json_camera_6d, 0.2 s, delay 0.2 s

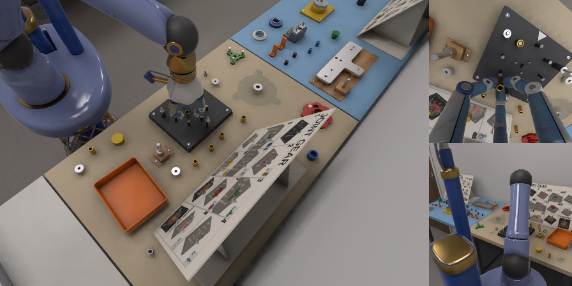R -76 -86 699, -4 47 88, 69 -62 36, 10, tips 0 -14 146, 11 6 146, -10 6 146. Base. Camera 1517, 3 -47 -88
{"arm": {"position": [-0.076, -0.086, 0.699], "rotation": [-0.720, -0.623, 0.306, 0.693, -0.623, 0.363], "gripper": 0.010, "thumb": [0.000, -0.014, 0.146], "index": [0.011, 0.006, 0.146], "middle": [-0.010, 0.006, 0.146]}, "base": [0.000, 0.000, 0.000]}

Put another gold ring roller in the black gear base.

{"arm": {"position": [-0.076, -0.084, 0.703], "rotation": [-0.721, -0.621, 0.309, 0.692, -0.626, 0.359], "gripper": 0.000, "thumb": [0.000, -0.007, 0.143], "index": [0.003, 0.002, 0.141], "middle": [-0.001, 0.000, 0.141]}, "base": [0.000, 0.000, 0.000]}
